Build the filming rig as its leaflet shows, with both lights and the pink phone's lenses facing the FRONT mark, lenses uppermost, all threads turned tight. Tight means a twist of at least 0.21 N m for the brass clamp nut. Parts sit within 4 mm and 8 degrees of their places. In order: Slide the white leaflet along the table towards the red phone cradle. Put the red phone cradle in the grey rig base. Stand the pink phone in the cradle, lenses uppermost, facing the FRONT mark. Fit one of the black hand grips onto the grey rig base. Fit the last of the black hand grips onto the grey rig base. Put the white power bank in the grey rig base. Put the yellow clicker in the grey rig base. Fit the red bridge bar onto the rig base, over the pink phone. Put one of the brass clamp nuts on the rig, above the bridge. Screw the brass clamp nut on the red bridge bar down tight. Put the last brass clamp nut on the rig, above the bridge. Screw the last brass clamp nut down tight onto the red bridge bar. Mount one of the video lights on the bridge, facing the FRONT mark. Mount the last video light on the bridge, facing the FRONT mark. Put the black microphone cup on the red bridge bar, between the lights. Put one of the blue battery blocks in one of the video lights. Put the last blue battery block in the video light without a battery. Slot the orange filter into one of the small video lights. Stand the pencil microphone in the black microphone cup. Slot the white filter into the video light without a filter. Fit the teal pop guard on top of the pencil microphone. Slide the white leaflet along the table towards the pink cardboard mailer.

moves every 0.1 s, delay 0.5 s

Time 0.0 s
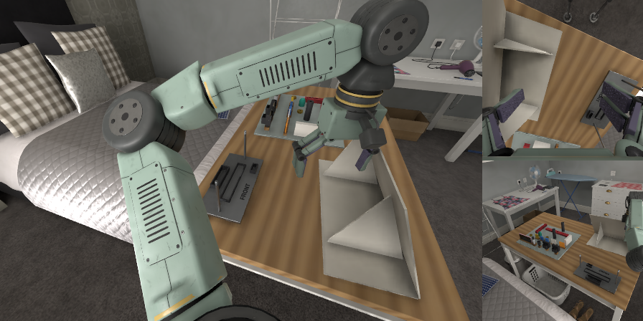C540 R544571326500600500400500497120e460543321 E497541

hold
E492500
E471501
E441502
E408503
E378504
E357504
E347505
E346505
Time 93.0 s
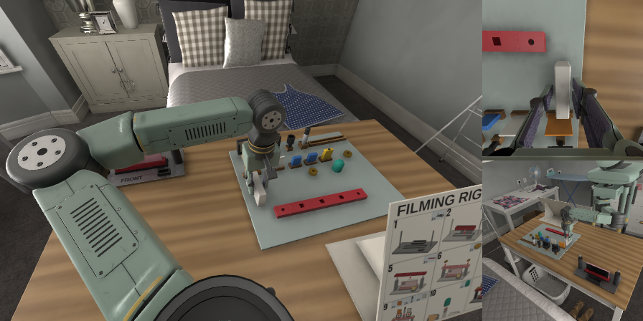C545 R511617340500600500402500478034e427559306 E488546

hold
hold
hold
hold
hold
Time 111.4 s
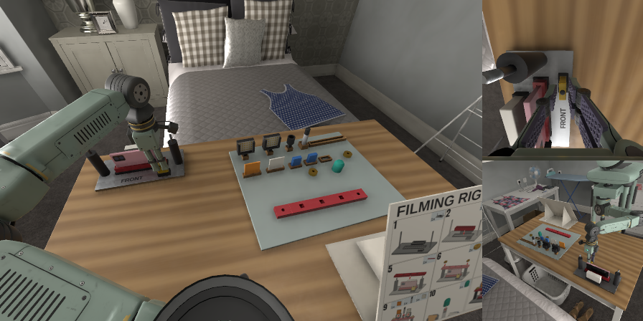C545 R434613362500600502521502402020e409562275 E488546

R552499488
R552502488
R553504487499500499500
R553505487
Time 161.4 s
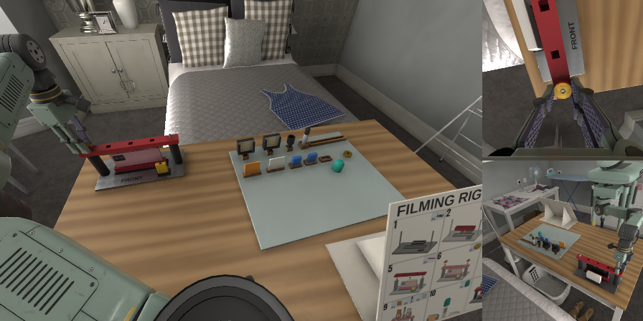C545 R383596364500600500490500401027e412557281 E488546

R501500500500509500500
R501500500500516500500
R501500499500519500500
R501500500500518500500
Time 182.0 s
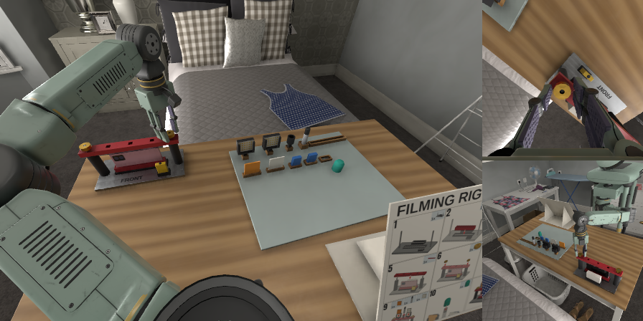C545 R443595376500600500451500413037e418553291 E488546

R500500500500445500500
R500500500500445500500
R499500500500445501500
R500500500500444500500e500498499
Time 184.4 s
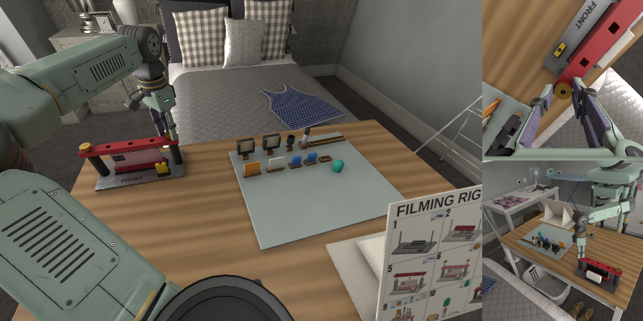C545 R443595376500600500422500563030e423539288 E488546

R501500500500552500500
R501500500500553500500
R501500499500553500500
R501500499500554500500
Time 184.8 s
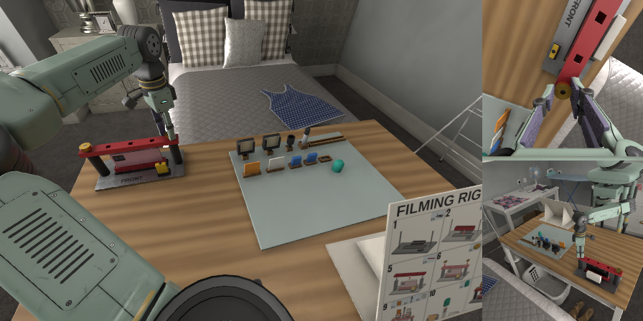C545 R443595376500600500438500578027e422540289 E488546

R501500499499553500500
R501500499499553500500
R501500499500553500500
R501500499499552500500
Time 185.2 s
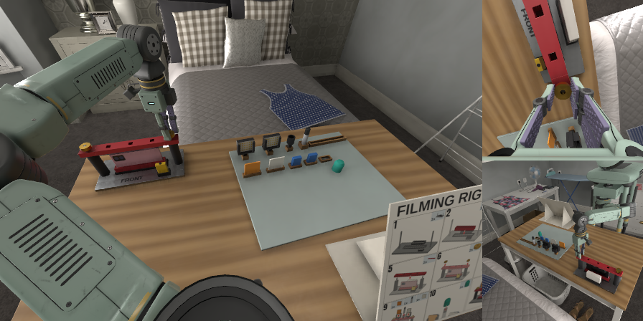C545 R443595376500600500518500598027e420546290 E488546

R501500499499554500500
R501500498499553500500
R500500498499553500500
R500500498499553500500e500499499
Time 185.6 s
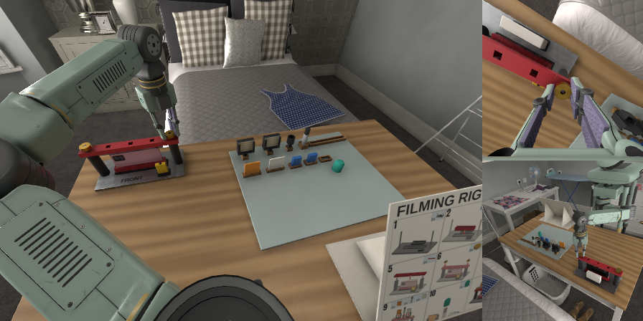C545 R443595376499600500582500558027e419550291 E488546

R500500498499553500500
R500500499499553500500
R500500499500552500500
R500500499500553501500e500501501
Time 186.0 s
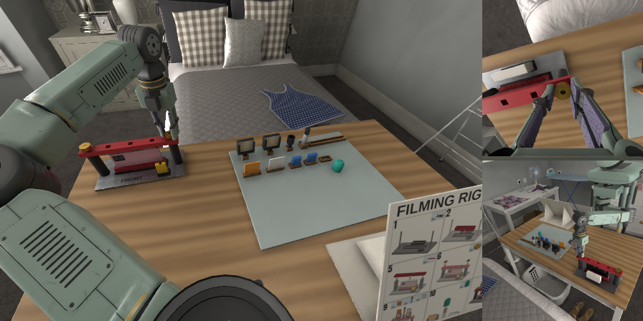C545 R443595376500600501599501484027e418553291 E488546

R500500499500553501500e501491497
R499500499500553501500
R499500499500553500500
R499500499500552500500
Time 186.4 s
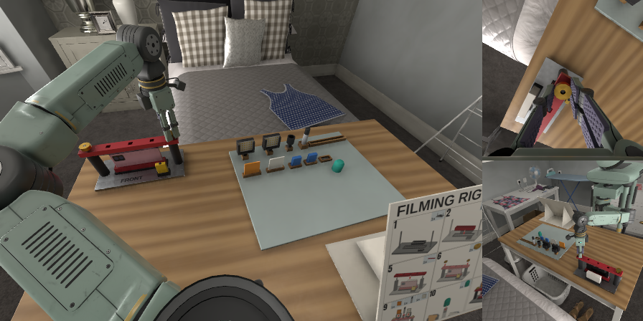C545 R443595377500600501559500419027e418554292 E488546

R499500499500553501500e501495499
R499500499500552501500
R499500500500552500500
R499500500500553500500
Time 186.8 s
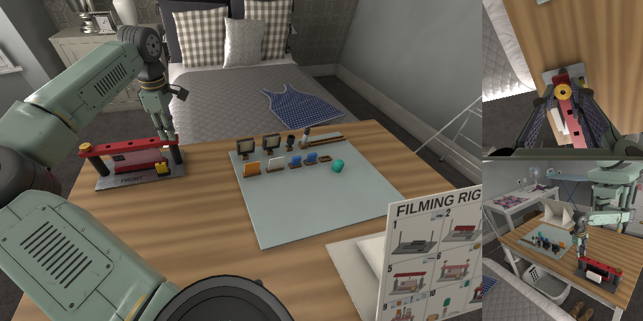C545 R443595376500600501486501401027e418554291 E488546

R500500500500551500500
R500500500500542500500
R500500500500532500500
R500500500500517500500
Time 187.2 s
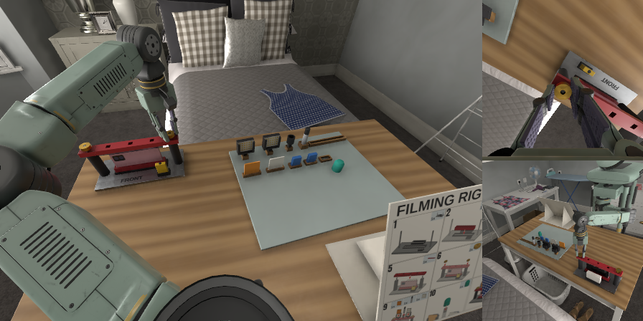C545 R443595376500600500421501439027e418554291 E488546

hold
R500500500500501500500
hold
hold
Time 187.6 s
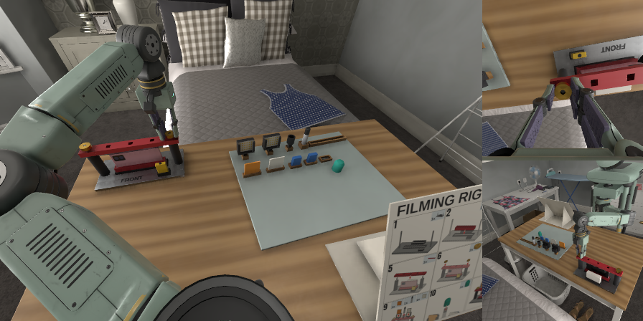C545 R443595376501600500400501501027e418557293 E488546

R500499500500496500510
R500499500500488500500
R500499500500471500500
R500500500500454500500e501490497
R500500500500446500500
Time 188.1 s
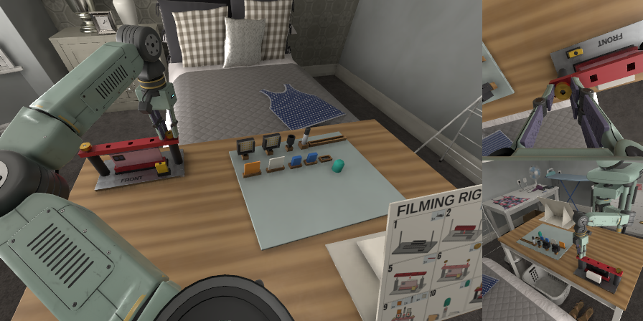C545 R443595376501600500401501512027e418557293 E488546

R500500500500443500500
R500500500500443500500
R499500500500444500500
R500500500500444500500
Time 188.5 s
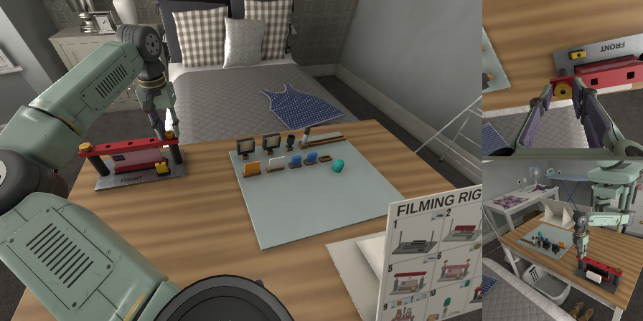C545 R443595376500600500400500491037e418557292 E488546

R500500500500443500500
R500500500500443500500
R500500500500444500500
R499500500500445500500
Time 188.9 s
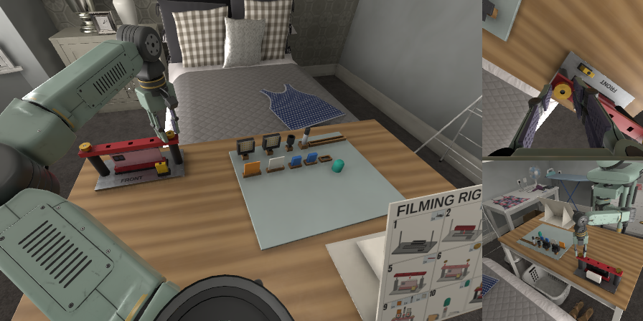C545 R443595376500600500438500421037e419552291 E488546

R500499500500443500500
R500500500500443501500
R500500500500443500500e501498501
R500500500501443500500
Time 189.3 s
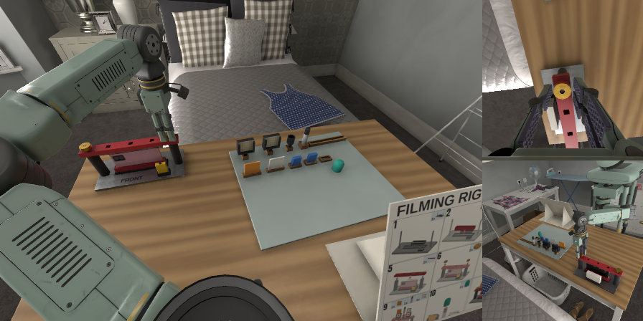C545 R443595376500600500506500400037e419548290 E488546

R499500500500444500500e501497499
R500499499500444500500e499503501
R501500500500443500500
R500501500500443500500e499502500
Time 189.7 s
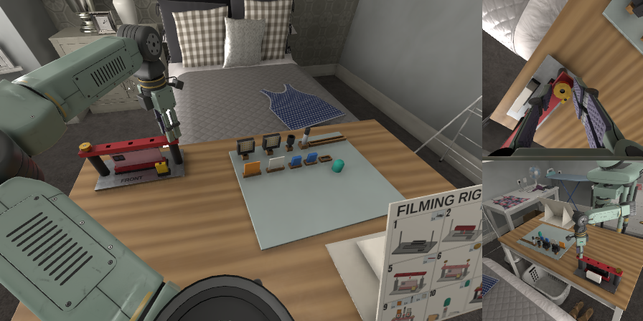C545 R443595376499600500583500444037e421543289 E488546

R500499500500444500500e499503501
R500500500500444500500
R500500500500444500500e501498500
R500500500500445500500e500501500
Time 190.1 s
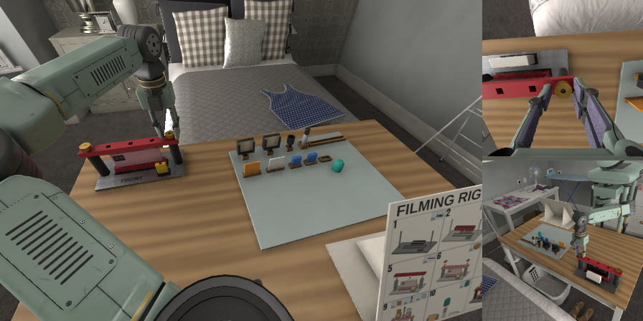C545 R443595376500600500599500513037e421543289 E488546

R500500500500443500500
R500500500500443500500e499502500
R500499500500445500500
R500501500500453500500e500499500
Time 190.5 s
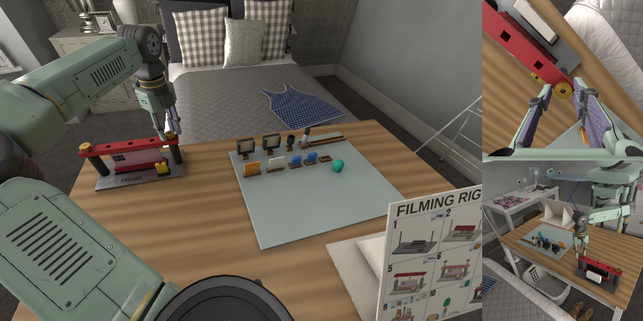C545 R443595376500600500556500583037e421543289 E488546

R500500500500463500463
R501500500500477500500
R500500500500489500500
R500500500500503500500
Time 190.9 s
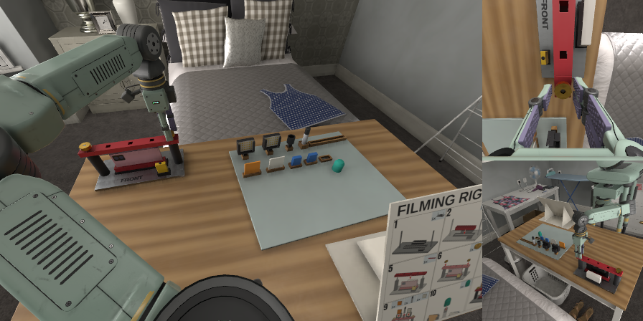C545 R443595376500600500478500598037e421543289 E488546

R500500500500515500500
R500500500500531500500
R500500500500545500500
R500500500500551500500
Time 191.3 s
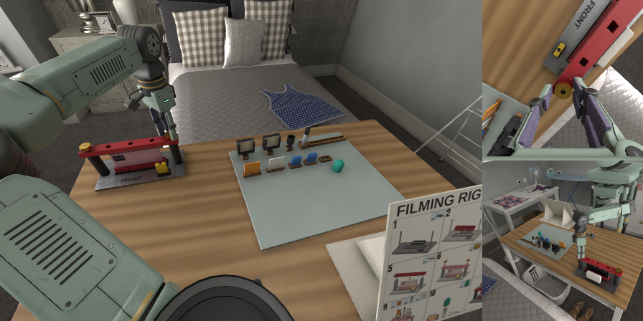C545 R443595376500600500423500564033e422542289 E488546

R500500500500553500500
R500500500500553500500
R500500500500552500500
R500500500500553500500
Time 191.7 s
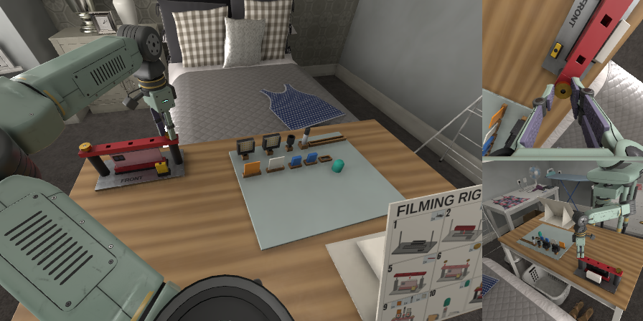C545 R443595376500600500438500579028e421543289 E488546

R500500500500553500500
R500500500499552500500
R500500500499554500500
R500500499500553500500
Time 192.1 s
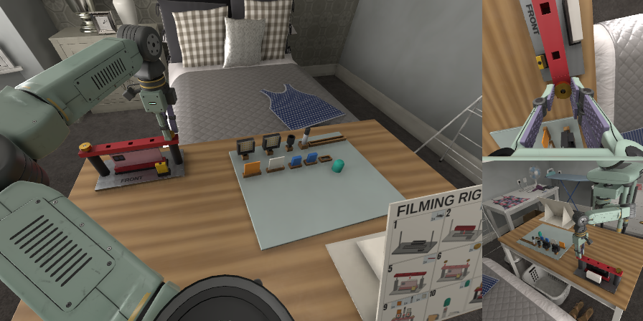C545 R443595376500600500500500600027e420547290 E488546

R501500499500552500500
R501500499500553500500e500502502
R501500499500553500500e500498499
R500500499499553500500
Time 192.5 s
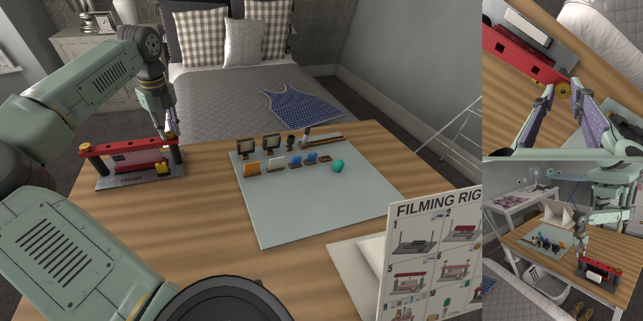C545 R443595376500600500576500565027e419551291 E488546

R500500499499553500500
R500500499500553500500
R501500499500554500500e500496498
R500500499500553500500
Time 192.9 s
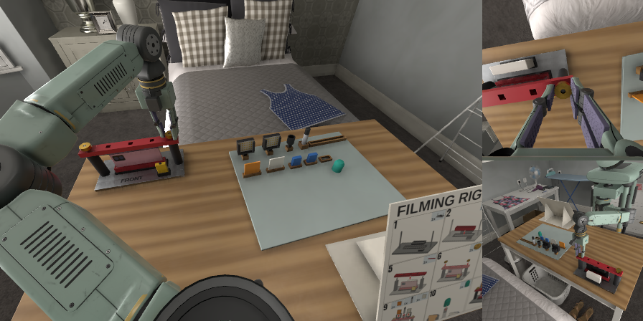C545 R443595376500600500600500493027e418554291 E488546

R500500499500553501500
R500500499500554501500
R500500499500553500500e500501500
R500500499500553500500e501492497
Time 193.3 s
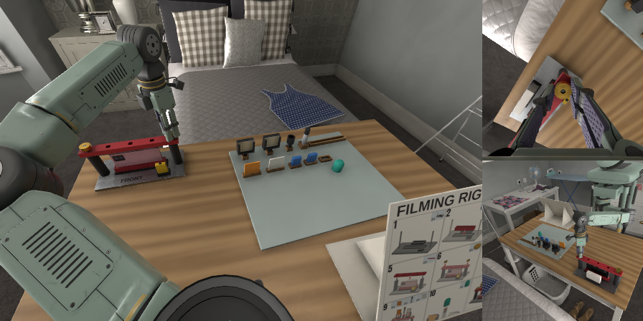C545 R443595376500600500574500432027e418555292 E488546

R500500499500552500500
R500500499500553500500
R500500499500553500500
R500500499500554500500
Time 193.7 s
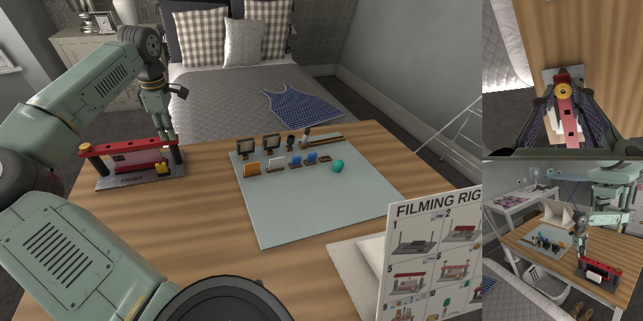C545 R443595377500600501496501400027e418556292 E488546

R500500499500552500500
R500500499500542500500
R500500499500530500500
R500500499500517500500
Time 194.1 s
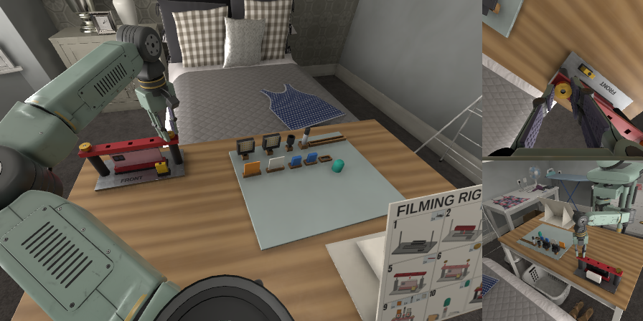C545 R443595376500600500427501431027e418555292 E488546

hold
R500500499500501500500
hold
R500500500500499500510
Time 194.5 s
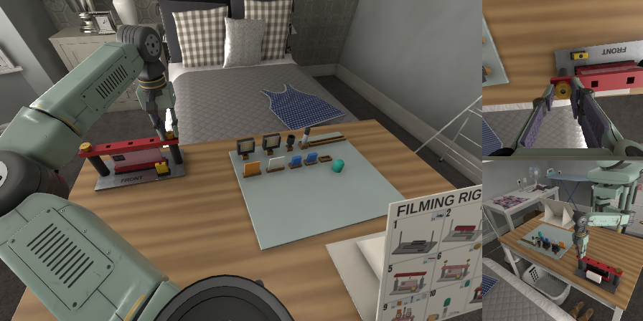C545 R443595376501600500400501497027e418558293 E488546

R500500500500495500500
R500499500500488500500e500494496
R499499500500471500500e502481494
R499499500500454500500
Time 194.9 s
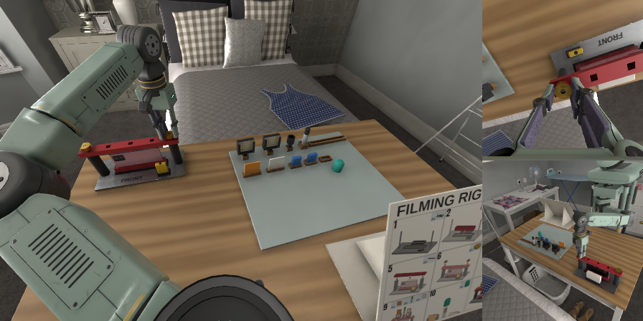C545 R443595376501600500401501512027e418558293 E488546

R500500500500445500500
R500501500500444500500
R500500500500443500500
R500499500500444500500
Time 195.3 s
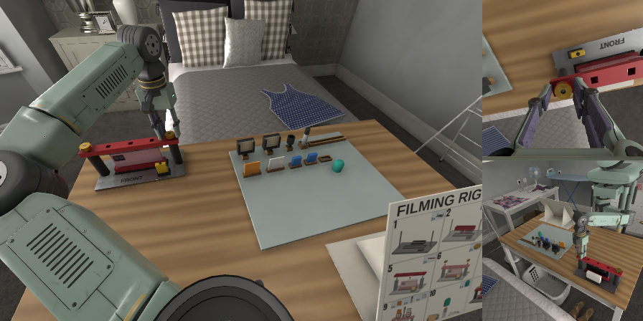C545 R443595376500600500400500499037e418557293 E488546

R500499500500443500500
R499500500500444500500
R499500500500443500500
R500500499500444500500
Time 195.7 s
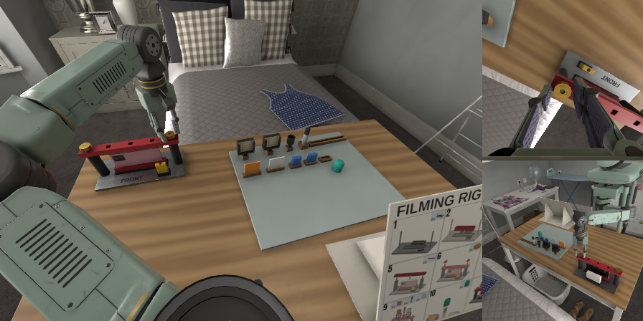C545 R443595376500600500430500429037e419551291 E488546

R500500500501445500500
R500500500500444500500e502495499
R500500500500443500500e500500500
R500500500500442500500e498506501
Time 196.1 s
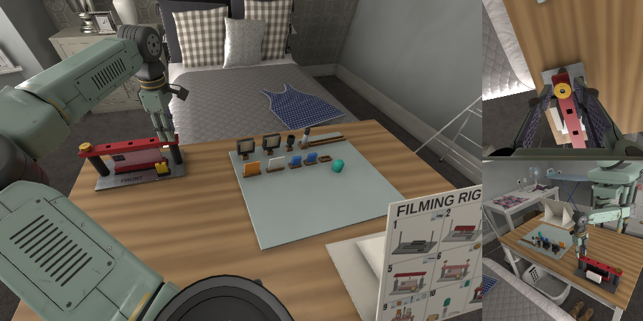C545 R443595376500600500506500400037e420547290 E488546

R500500500500443500500
R500500500500444500500e500501501
R500500500500443500500e499503501
R500500500500443500500
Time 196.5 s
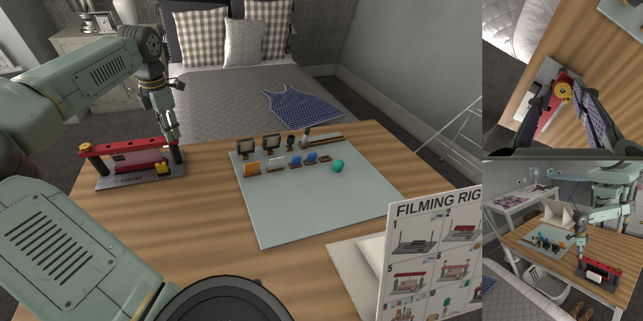C545 R443595376500600500577500436037e421543289 E488546

R500500499500444500500e501498501
R500499500500444500500e500501500
R500500500500444500500
R500500500500443500500e499502501
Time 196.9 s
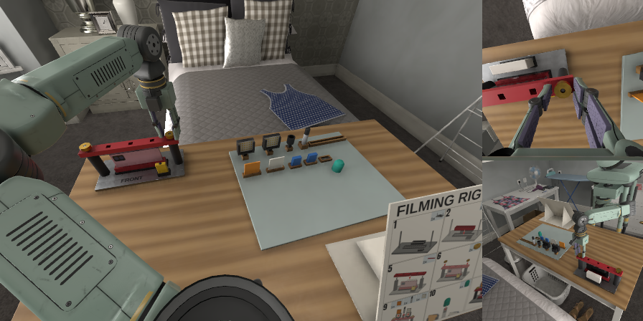C545 R443595376500600500599500514037e421544289 E488546

R501500500500443500500
R500501500500444500500e501497500
R500500500500444500500e500501501
R500499500500445500500e499503500
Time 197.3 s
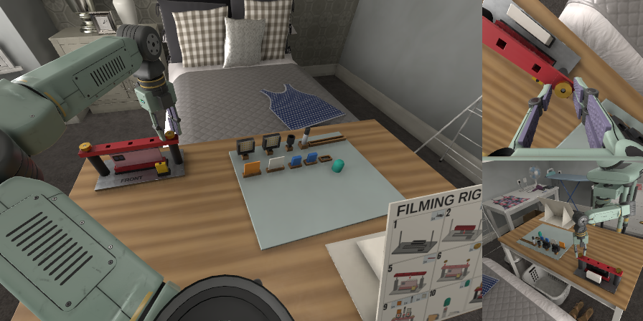C545 R443595376500600500558500582037e421544289 E488546

R500500500500452500500
R500500500500463500463
R500500500500477500500
R500500500500489500500
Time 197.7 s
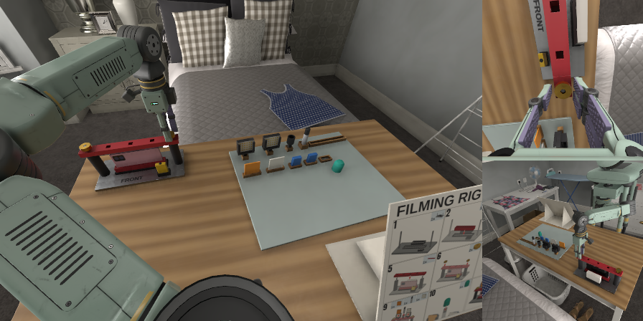C545 R443595376500600500489500599037e421543289 E488546

R500500500500503500500
R500500500500515500500
R500500499500531500500
R500500499500544500500
